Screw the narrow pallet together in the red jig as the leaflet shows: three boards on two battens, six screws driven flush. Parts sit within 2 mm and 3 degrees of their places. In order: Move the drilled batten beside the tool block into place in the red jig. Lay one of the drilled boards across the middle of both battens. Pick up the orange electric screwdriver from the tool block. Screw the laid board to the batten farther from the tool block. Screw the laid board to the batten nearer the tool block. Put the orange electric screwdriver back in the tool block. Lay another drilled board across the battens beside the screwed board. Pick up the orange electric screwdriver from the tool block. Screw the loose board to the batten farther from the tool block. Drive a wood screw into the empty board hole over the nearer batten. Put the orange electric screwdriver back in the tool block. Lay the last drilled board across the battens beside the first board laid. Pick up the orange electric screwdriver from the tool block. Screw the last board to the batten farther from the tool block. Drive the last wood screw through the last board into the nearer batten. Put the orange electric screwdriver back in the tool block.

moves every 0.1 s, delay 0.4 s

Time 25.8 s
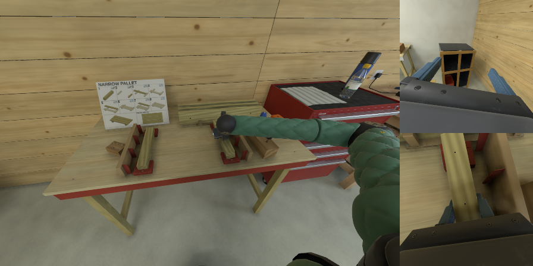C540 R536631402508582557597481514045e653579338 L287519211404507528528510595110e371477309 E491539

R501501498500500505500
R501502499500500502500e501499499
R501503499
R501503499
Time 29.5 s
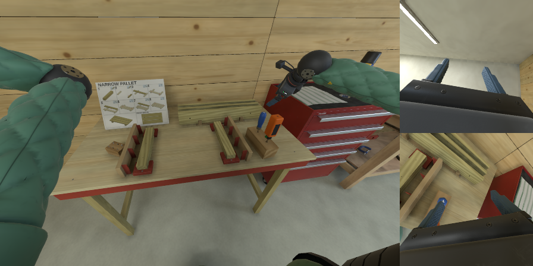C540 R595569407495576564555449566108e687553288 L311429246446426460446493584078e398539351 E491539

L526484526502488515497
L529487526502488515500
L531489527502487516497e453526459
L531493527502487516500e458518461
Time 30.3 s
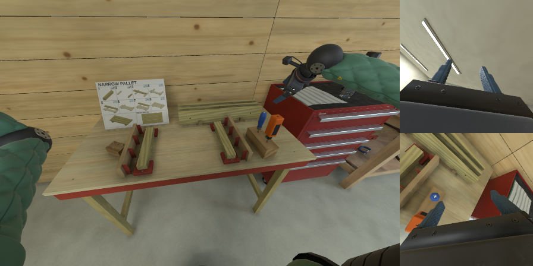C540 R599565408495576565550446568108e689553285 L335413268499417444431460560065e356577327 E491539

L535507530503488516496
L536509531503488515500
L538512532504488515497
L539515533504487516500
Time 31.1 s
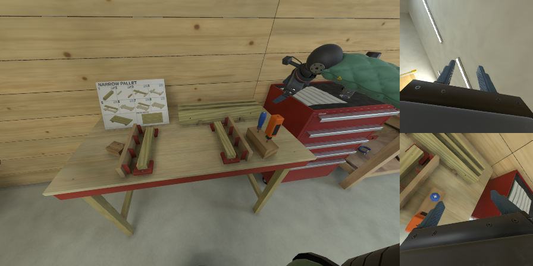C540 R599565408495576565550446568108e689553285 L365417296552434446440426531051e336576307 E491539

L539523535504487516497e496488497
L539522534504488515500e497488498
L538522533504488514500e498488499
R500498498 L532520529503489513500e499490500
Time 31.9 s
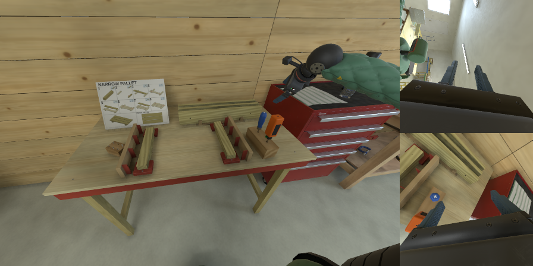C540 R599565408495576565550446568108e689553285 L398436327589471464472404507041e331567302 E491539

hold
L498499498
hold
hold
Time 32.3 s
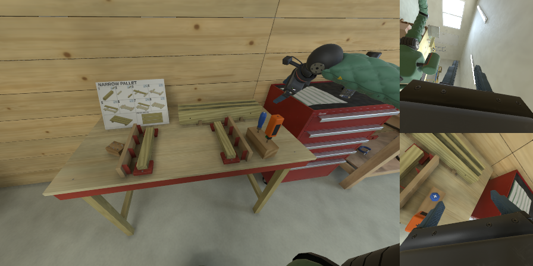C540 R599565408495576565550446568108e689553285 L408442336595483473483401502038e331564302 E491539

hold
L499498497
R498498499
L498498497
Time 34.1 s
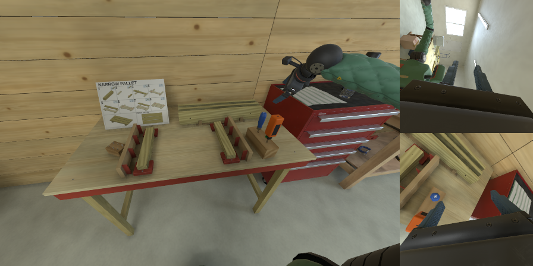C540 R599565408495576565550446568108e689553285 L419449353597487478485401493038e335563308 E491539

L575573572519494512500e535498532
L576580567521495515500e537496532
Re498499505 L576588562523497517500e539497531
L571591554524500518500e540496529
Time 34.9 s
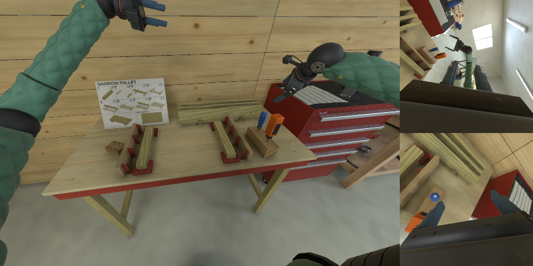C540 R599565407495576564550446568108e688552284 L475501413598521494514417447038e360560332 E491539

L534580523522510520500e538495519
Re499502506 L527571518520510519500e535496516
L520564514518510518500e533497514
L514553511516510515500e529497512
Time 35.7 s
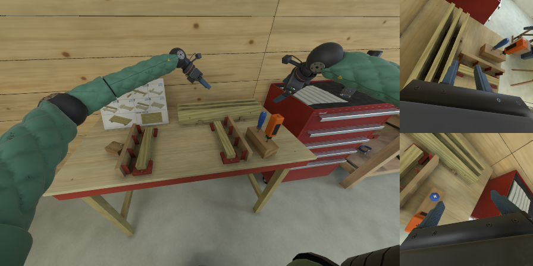C540 R598565407495576565550446567108e688553284 L515575440571571505525482405038e388556348 E491539

hold
hold
hold
hold
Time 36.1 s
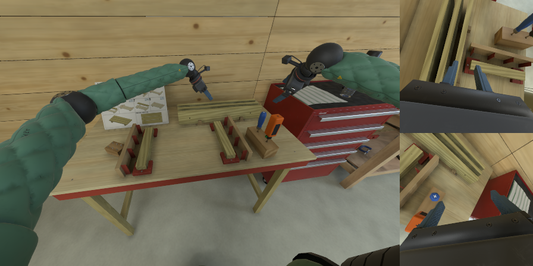C540 R598565407495576565550446567108e688553284 L519590443560580508515499401038e394556350 E491539

hold
L513512509
L526526518501500500500
L526536516
L515535510e529520507
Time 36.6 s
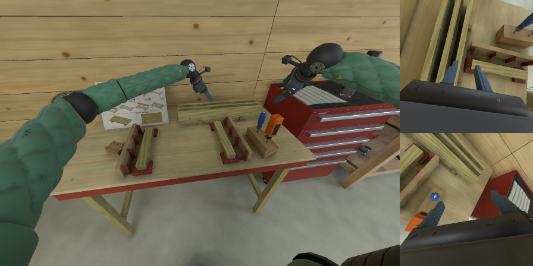C540 R598565407495576565550446567108e688553285 L519590443560580508515500401038e395556350 E491539

L504521504e519512505
L499505500
hold
hold
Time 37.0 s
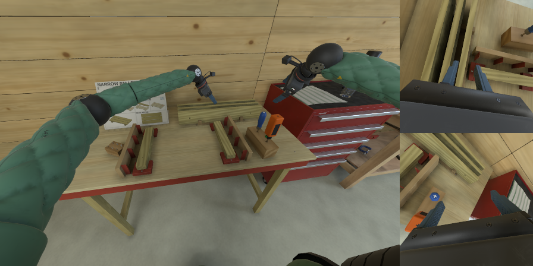C540 R598565407495576565550446567108e688553285 L527600449560580509514500401038e405561353 E491539

hold
hold
L500498499
L500498499
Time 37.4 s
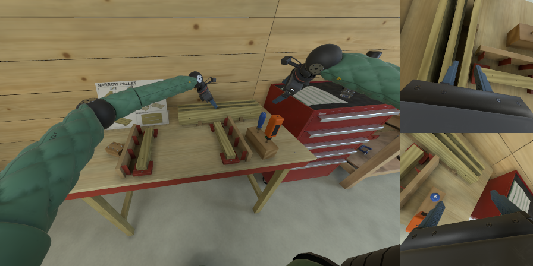C540 R598566407495576565550445567108e688553284 L528607450560580509515500401038e407563354 E491539

hold
hold
hold
hold
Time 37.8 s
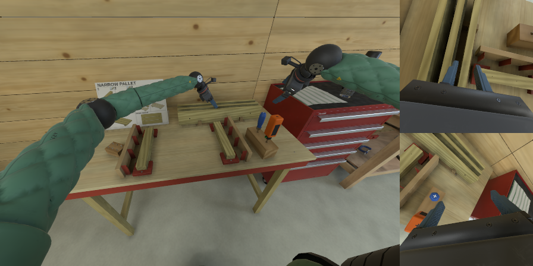C540 R598566407495576565550446567108e688553284 L528607450560580509515500401038e407563354 E491539

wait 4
L498497498
hold
hold
hold
L502510499
L505521499
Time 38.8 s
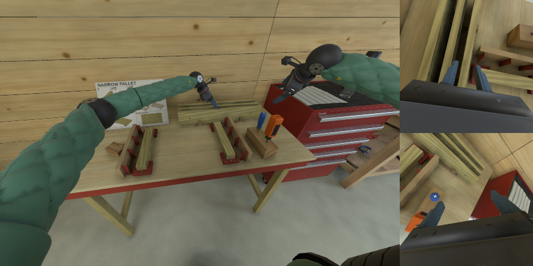C540 R598566407495576565550446567108e688553284 L528607450560580509515500401038e407563354 E491539

L506524499
L505521500500500500500
L504520499
L504518499
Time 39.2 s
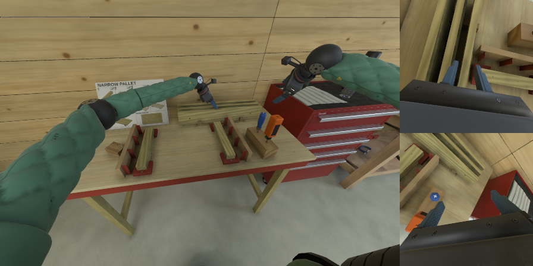C540 R598566407495576565550445567108e688553285 L529610451560580509515500401038e407564354 E491539

L503510499
L501503499
hold
L499498498500500500462
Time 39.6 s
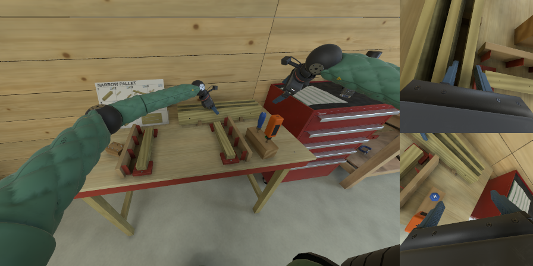C540 R598566407495576565550446567108e688553284 L532620451560580509514500401038e410570354 E491539

hold
L499498499
hold
hold
hold
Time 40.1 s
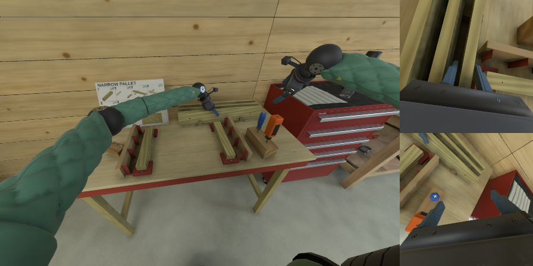C540 R598566407495576565550446567108e688553284 L532622451559580509514500401038e412572354 E491539

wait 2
R478501495501497498500 L499476499
R457503492501494496500 L499454498
R447503491502493495500 L498443497
R447503490502494495500e482499538 L493448493498500498500
R448504490502494495500 L482461483493500498500
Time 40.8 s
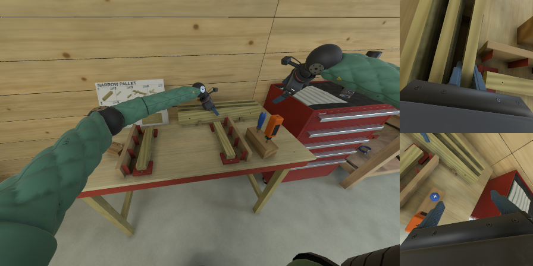C540 R598566407495576565550446567108e688553284 L532622451559580509515500401021e412572354 E491539

R448503491502493494500 L470475474488500497500e481498496
R447505491501493494500 L462485467484500496500e472504492
R447504491501493495500 L459488464483500496500
R447504490502493495500 L458490463483500497500
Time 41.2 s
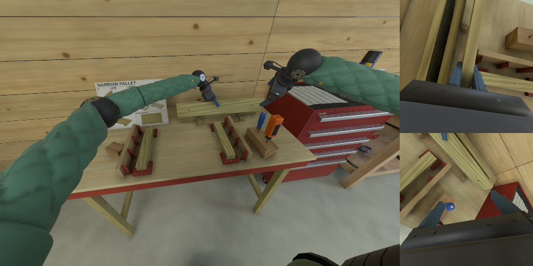C540 R578568403494575566540441570108e682552297 L531602449559581507515498401021e410561354 E491539

R448505490502493495500 L459489463482500497500
R449505491502493495500 L459489462482500496500
R449504491501494495500e462499543 L459489463482500496500
R448504490501494495500e459496542 L458489463482500496500
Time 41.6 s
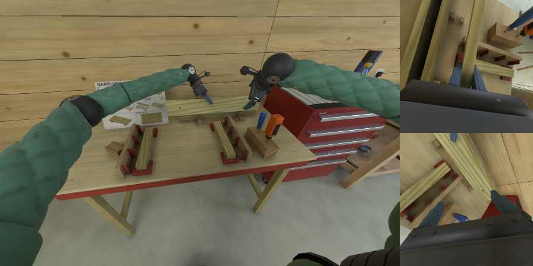C540 R557569400494574567528437572108e673551314 L517595437562578491514477404021e396560350 E491539

R448503490502493495500 L459489464483500497500
R448505490502493494500 L464491468485499497500
R449504491502493495500 L471490474487500497500
R450505492501493495500 L478493480490500498500
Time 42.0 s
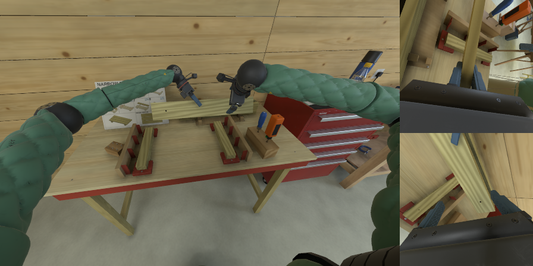C540 R535573397493573568516433573108e660551332 L501592422564571471513453413021e380564343 E491539

R452506493501494495500e455498531 L485494486492500498500
R457507496502495496500 L492496492
R464508499502495497500
R473510502501496497500 L499498498
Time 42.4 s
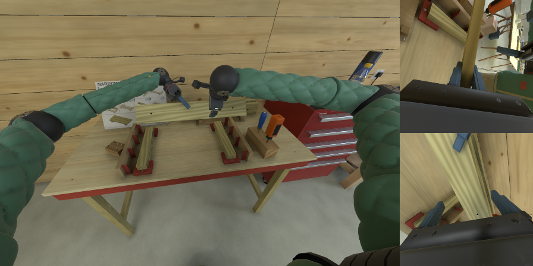C540 R513575394492571569503430572108e643550348 L486589409567561457511435425021e368567336 E491539

R481508504
R489507504500499499500 L500497499
R495506505
hold
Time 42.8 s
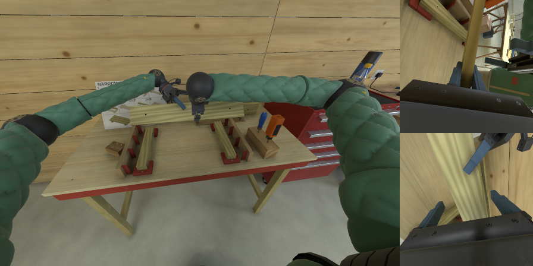C540 R495579393490571570493429570108e626549359 L482588405567557453511430430021e365568333 E491539

L500497499499500499500
hold
hold
hold
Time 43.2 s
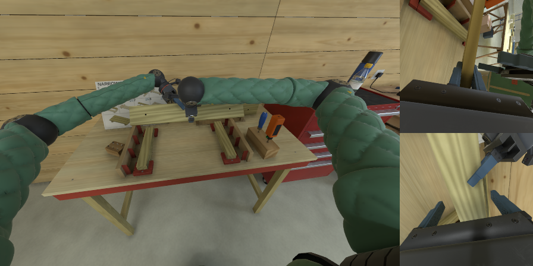C540 R490583395491571570490429570108e620551362 L482588405567557453511430430021e365568333 E491539

hold
hold
L501497499
hold
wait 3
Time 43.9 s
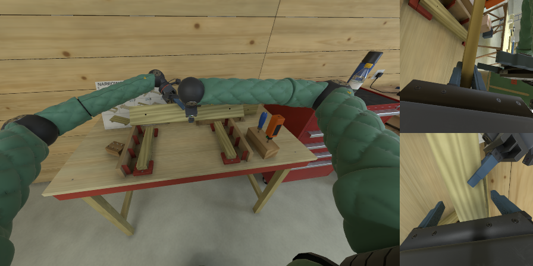C540 R490583395490571570490429570108e620551362 L482588405567557453510429430021e365568333 E491539

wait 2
R499508509500500501500
R498517517
R498517517500500501500
R498510511
R499504504
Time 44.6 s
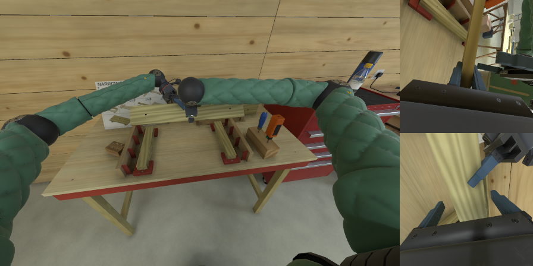C540 R489583396490571570490429570108e620551362 L483588405567557453510429430021e365568334 E491539

hold
hold
R500498499500500500472
hold
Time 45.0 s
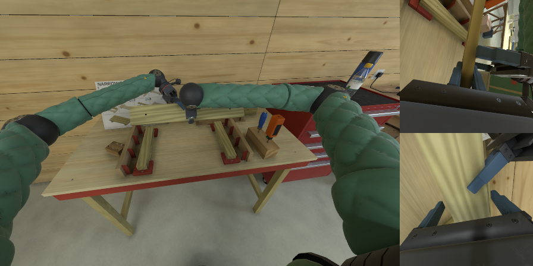C540 R489590402490571570491429570108e620555362 L483588405567557452510429430021e365568333 E491539

hold
hold
hold
hold
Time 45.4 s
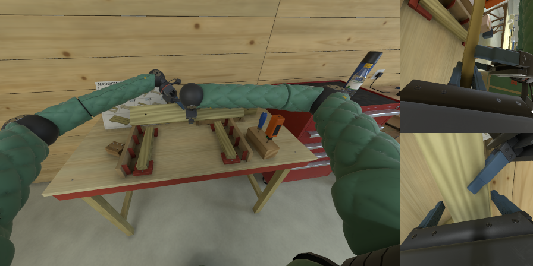C540 R489590402489571570491429570108e620555362 L483588405567557453510429430021e365568334 E491539

hold
hold
L500498498500500499525
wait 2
L500498499500500500500
L500499499
hold
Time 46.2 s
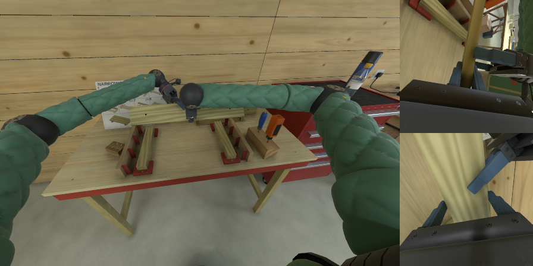C540 R489590402489571570491429570095e620555362 L483588405567557453510429430021e365568333 E491539

hold
hold
L484486509
L469475517e502486503
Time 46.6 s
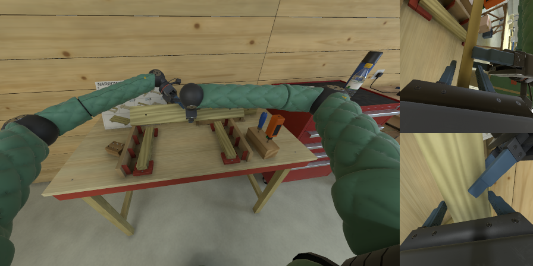C540 R489590403490571569491430571095e620556362 L483588405567557453510429430046e365568333 E491539

L462474512501496502500
R499498497499500500500 L460480500503493504500
R497501494493499499500 L457487488504489505500
R495506491486499498500 L455492479504486506500
R494508489482500498500 L453495475504485507500
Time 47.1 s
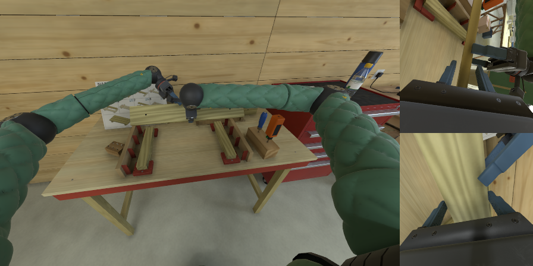C540 R489590402489571569491430571095e620555362 L476583409567557453510429430046e364565333 E491539

R495508489482500498500 L455496475504485508500
R496508490481499498500e488502505 L455495476504485508500e463489457
R497507490481500498500 L456494476504485507500e466489457
R497507489482500497500 L455494475504485508500e469490455
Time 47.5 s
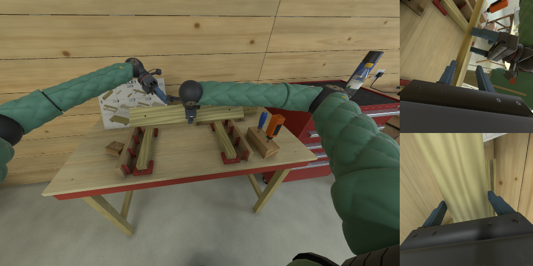C540 R488592401490579561489438578095e619556363 L458577405569564466526434430046e348559320 E491539

R496508488482499497500 L455495475504485508500
R496508489481499498500 L454494475504485508500
R497507490481500498500 L454495476504485507500
R498509490483500498500 L455494476504485508500
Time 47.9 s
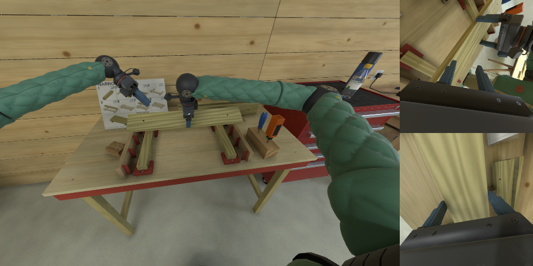C540 R486597397492593536487464592095e615557365 L439576396567573486549442435046e330555300 E491539

R498511491485500498500 L455493475504486508500e483494455
R499513493488500499500 L453493474504485508500e484496452
R499511494491500499500 L453494474504485508500e486498452
R499509496494500499500 L453493474504485508500
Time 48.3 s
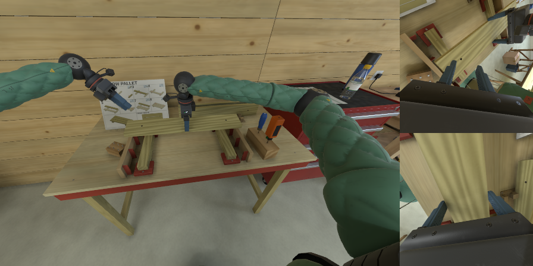C540 R484602392496600508485491598095e610561367 L418576386560580506569453445046e318552277 E491539

R500507498496500499500 L453493474504485508500
R501504498 L453494474504485508500
L454493475504485508500
L454493475504485507500
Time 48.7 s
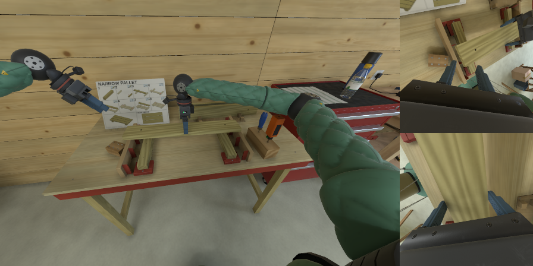C540 R483607390498599489485510598095e607565368 L398573375547585523584464459046e310549255 E491539

L454493474504485507500
L453493474504485508500
L453493474504485508500
L453493474504485508500
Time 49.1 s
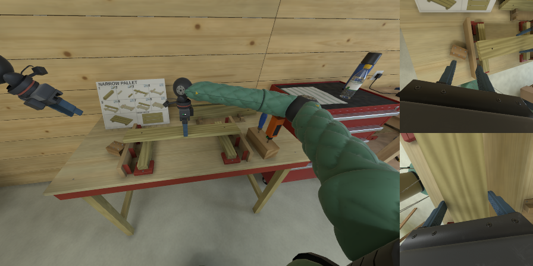C540 R483611389499599486485514598095e607567368 L377571365530588537595477478046e307550233 E491539

L453493473504485508500
L460493477503487507500
L466494481503489506500e502505480
L475495485502492504500e501505487
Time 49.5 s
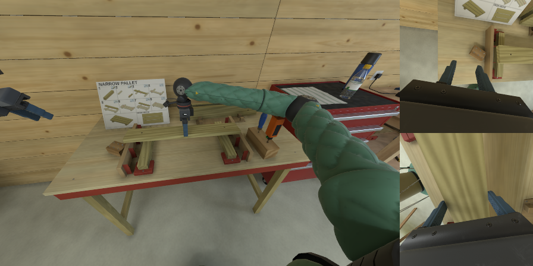C540 R483610390499599486485514598095e607567369 L357568354512587548599487499046e307552214 E491539

R501497500 L483496489502494503500e501503492
L492497494e500500499
L498498497500499501500
hold
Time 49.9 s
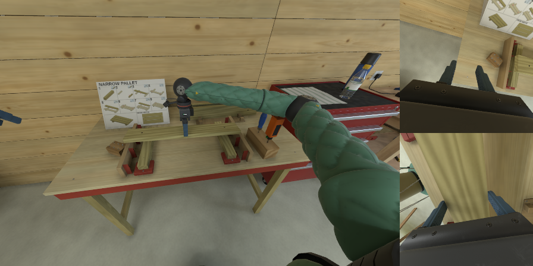C540 R483610390499599486485514598095e607567369 L339566345493585553598497518046e309554199 E491539

hold
hold
hold
R502496499
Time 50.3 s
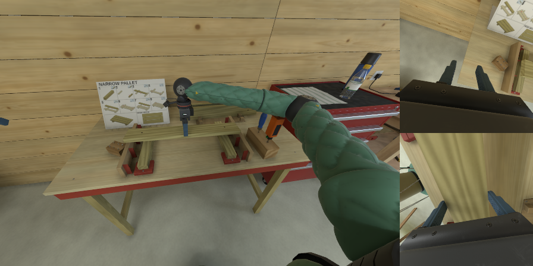C540 R483610390499599486485514598095e607567369 L333566342488584553597499523046e309555196 E491539

R503495499 L502498499
hold
hold
L502498499
hold
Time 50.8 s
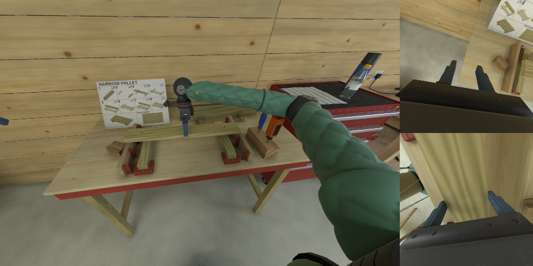C540 R483610390499599486485514598095e607567369 L334565342488584553597499523046e309555196 E491539

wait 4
R501502499
R501507499500500501500
R502511499
R502513500
R504512501
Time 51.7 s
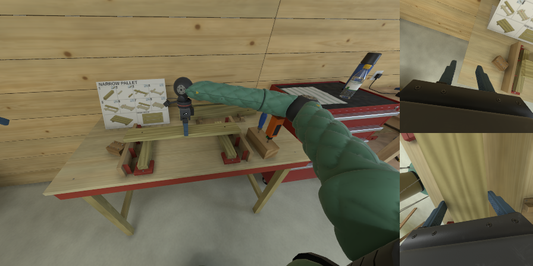C540 R484610390499599486485514598095e607567369 L334565342488584553597499523046e309555196 E491539

R502500503500500500500
L502498501
hold
hold
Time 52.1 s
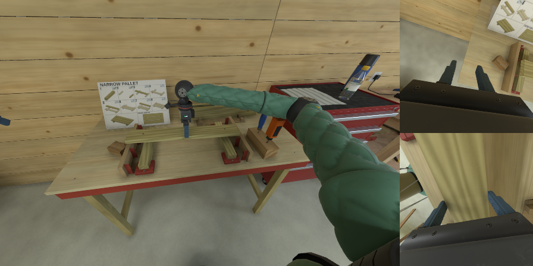C540 R484613391498599487485513598095e609569370 L334566343488584554597499523046e310555198 E491539

hold
R501499500500500500500e495497502
Re494490503
Re496483503
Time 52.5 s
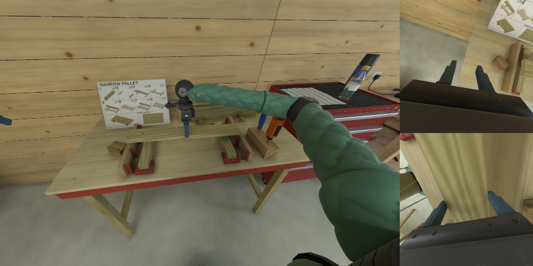C540 R484612392498599488485512598095e609569370 L334566343488584553597499523046e310555198 E491539

hold
hold
hold
R501497499
